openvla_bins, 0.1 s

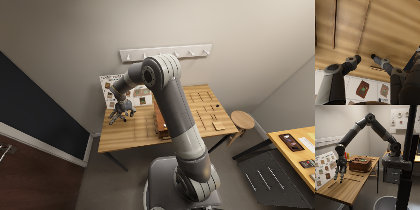R -238 88 867, -2 65 76, -93 27 -26, 36, tips 0 -31 176, 30 124 157, 0 28 178, -30 123 158. Base. Head -5 50. Camera 823, 0 -64 -77

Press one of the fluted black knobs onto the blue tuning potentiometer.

119 130 136 128 127 127 60 128 128 128 128 128 128 128 128 128 128 128 128 128 128 128 128 128
